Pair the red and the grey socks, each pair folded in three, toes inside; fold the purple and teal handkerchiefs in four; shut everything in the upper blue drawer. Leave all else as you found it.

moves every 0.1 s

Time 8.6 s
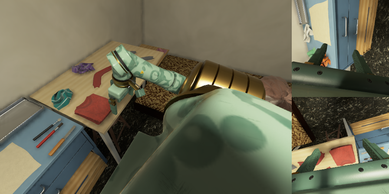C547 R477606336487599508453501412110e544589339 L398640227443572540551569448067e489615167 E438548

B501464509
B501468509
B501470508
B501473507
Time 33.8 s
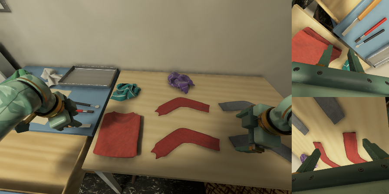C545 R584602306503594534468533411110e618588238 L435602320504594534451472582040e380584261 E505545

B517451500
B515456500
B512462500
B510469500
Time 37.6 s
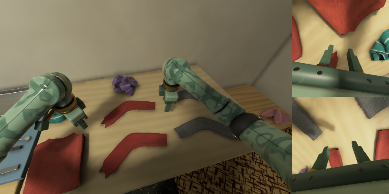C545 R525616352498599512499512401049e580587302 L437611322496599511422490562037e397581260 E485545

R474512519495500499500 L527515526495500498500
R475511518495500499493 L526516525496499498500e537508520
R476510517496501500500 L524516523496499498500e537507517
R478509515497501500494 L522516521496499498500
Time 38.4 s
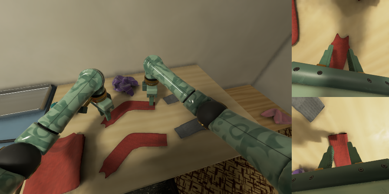C545 R509623364500600499498499400036e554581309 L454623339500600499422500562037e423582275 E485545

hold
hold
R500508501 L500508500
R500516501 L499516500
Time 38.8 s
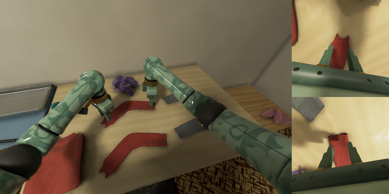C545 R509626364500600500498500400036e554581309 L454626339500600500422500562037e423583274 E485545

R500519500 L499519500
R500517500 L499517500
R500512500 L500512500
R500507500 L501508500
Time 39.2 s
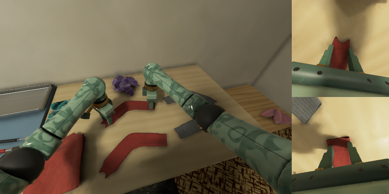C545 R509632364500600500498500400036e553583307 L453632339500600500422500562037e425585273 E485545

R500505500 L501506500
R500505499 L500505499
R500503499
L500500499500500500497
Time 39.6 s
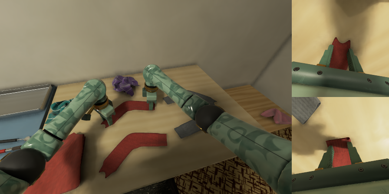C545 R509634365500600500498500400036e553584307 L453634339500600500422500562037e425586273 E485545

L500501500500500500490
hold
L500500500500500500509
hold
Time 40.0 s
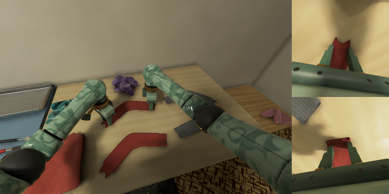C545 R509634365500600500498500400036e553584307 L453634339500600500422500562036e425586273 E485545

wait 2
L500501500
L500502500
L500503500
L500504500
R500502500500501500494 L500504500500499500494
hold
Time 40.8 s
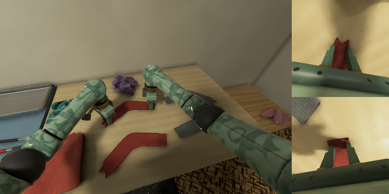C544 R509634365500600501498501400030e553584307 L453634339500600501421499562030e425586273 E485545

hold
hold
R500502499500500500495 L500504499499500500495
hold
hold
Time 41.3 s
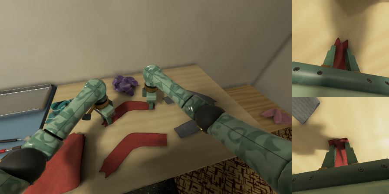C545 R509634365500600501498501400025e553584307 L453634339500600500421500562026e425586273 E485545

R500502500499500500494 L500504499500500500494
hold
hold
hold
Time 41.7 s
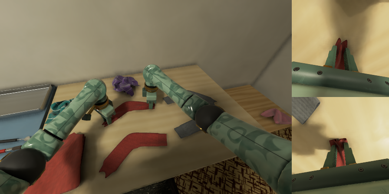C545 R509634365500600500498500400019e553584307 L453634339500600501421499562020e425586273 E485545

R501502500500500500495 L500504499500500499495
hold
L500504499499500500500
hold
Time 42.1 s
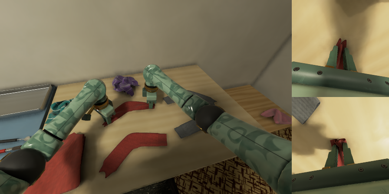C545 R509634365499600500498500400015e553584307 L453634339500600500421500562015e425586273 E485545

R501502500500500499495 L500504499499500500494
hold
L500504499500500500500
hold
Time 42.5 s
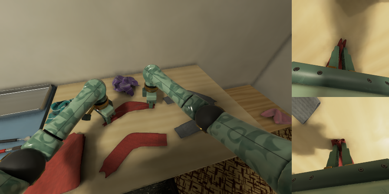C545 R509634365500600501498501400010e553584307 L453634339500600501422500562009e425586273 E485545

R500502499500500500497 L500504499499500500497
hold
R501502500499500500503 L500504500500500500503
hold
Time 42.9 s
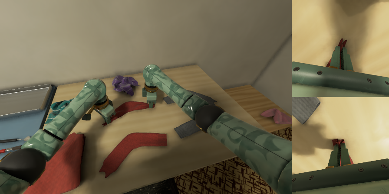C544 R509634365500600500498500400006e553584307 L453634339500600501422500562005e425586273 E485545

R500502500500500500495 L499504499500500500495
hold
hold
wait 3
R501494498 L500495497
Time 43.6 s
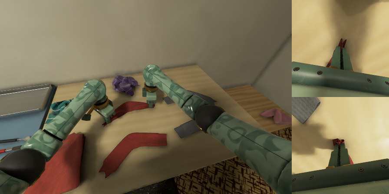C545 R509634365500600501498501400004e553584307 L453634339500600501422500562004e425586273 E485545

R502486496 L501486495
R502480495 L501479495
R501480494 L501478494
R502482491 L501481491
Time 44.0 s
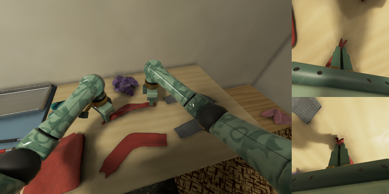C545 R509626363500600501498501400004e555583307 L454626337500600501421499562004e422585273 E485545

R502484489 L502484488499500500500
R503485488 L503485487
R503485487 L503485487
R502485487 L503485487
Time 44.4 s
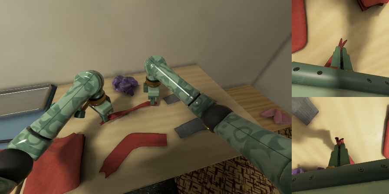C545 R510620358500600501498501400004e560584307 L455620332500600501421500562004e418583272 E485545

R503486487e515492505 L503486486e484488501
R504490482e522490505 L504491480
R506495476e526492503 L506496474
R506498472 L507499471
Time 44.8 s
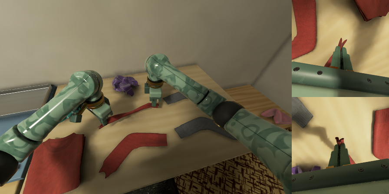C545 R512615350500600501498501400004e569581309 L457615323500600501421499562004e411581271 E485545

R506499471 L507499470
R506499472 L506498471
R506499472 L506498471
R506499472 L507499471e490499494
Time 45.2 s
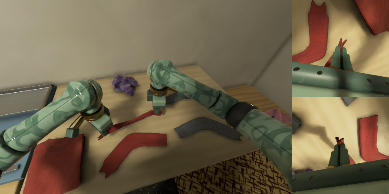C545 R515615338499600501498501400004e577580307 L459615311500600501422499562004e405579268 E485545

R506499474 L506499473e493500494
R503499483 L503500482
R501500494499500499500
hold
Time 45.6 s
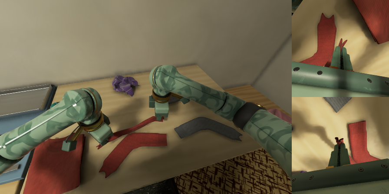C545 R516615331500600501498501400004e581580307 L461615303500600501421500562004e402580266 E485545

hold
L501499500
hold
hold
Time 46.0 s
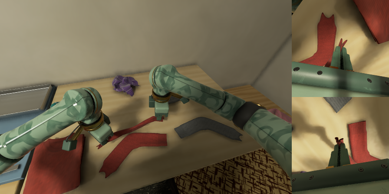C545 R516615331500600500498500400004e581580307 L461615304500600500421500562004e403580266 E485545

hold
hold
hold
hold
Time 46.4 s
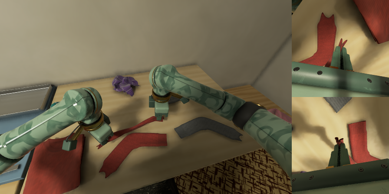C545 R516615331500600500498500400004e581580307 L461615304500600500422500562004e403580266 E485545

hold
hold
hold
hold
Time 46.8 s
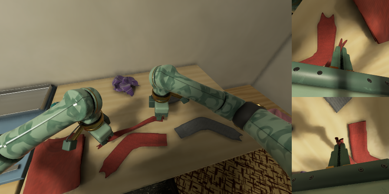C545 R516615331500600500498500400004e581580307 L461615304500600500422500562004e403580266 E485545

hold
hold
hold
R501500494 L501500493
R503500488 L503500487
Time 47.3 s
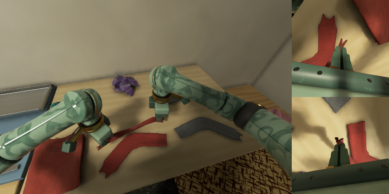C545 R516615329500600500498500400004e582580306 L461615302500600501422500562004e402580266 E485545

R503500485 L503501485
R503501486e505504496 L503502485
R503505487 L503505486
R503509488 L503509487
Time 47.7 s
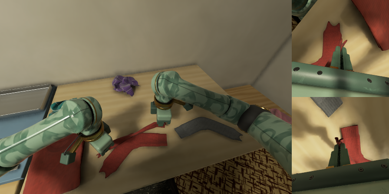C545 R518617323500600500498500400004e584581305 L463617296500600501421500562004e401580264 E485545

R503511487 L503511487
R502511487 L503511487e501512492
R502512489 L503512488e502513491
R502514491 L502513490e502512490
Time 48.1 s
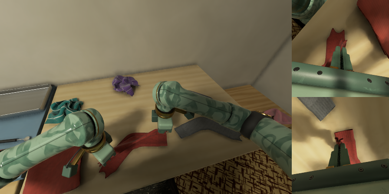C545 R519622318500600500498500400004e586585301 L464622290500600500421500562004e401585260 E485545

R502514492 L502514491e502512490
R502514492 L502514492e503513490
R501513494 L501513494
R501512497 L501512496
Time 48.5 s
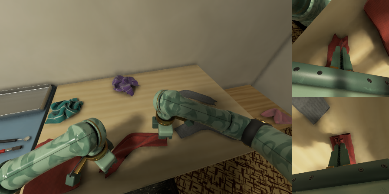C545 R519628316500600500498500400004e587589297 L465628287500600500421500562004e402590256 E485545

R501512497 L501512497
R500511497 L501511498
R500507499 L500507498
hold
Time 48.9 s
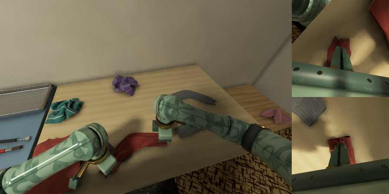C545 R519632315500600500498500400004e587592294 L465632287500600500421500562004e403593253 E485545

hold
R500499499
hold
R500500500500500500510 L500500500500500500510
R500500500500500500507 L500500500500500500507
hold
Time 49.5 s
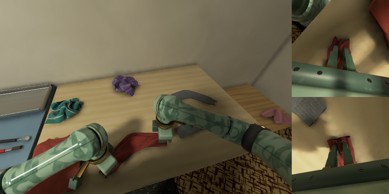C545 R519632315500600500498500400010e587592294 L465632287500600500421500562011e403593253 E485545

hold
hold
hold
R500500500500500500510 L500500500500500500510
hold
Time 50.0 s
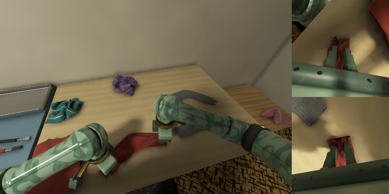C545 R519632315500600500498500400021e587592294 L465632287500600500421500562021e403593253 E485545

hold
hold
R500500499500500500511 L501499499500500500511
hold
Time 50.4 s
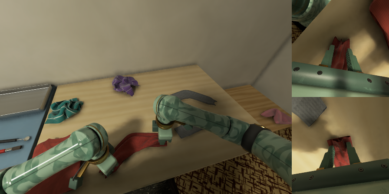C545 R519632315500600500498500400032e587592294 L465632287500600500421500562032e403593253 E485545

L500500500
hold
R500500500500500500510 L500500500500500500510
hold
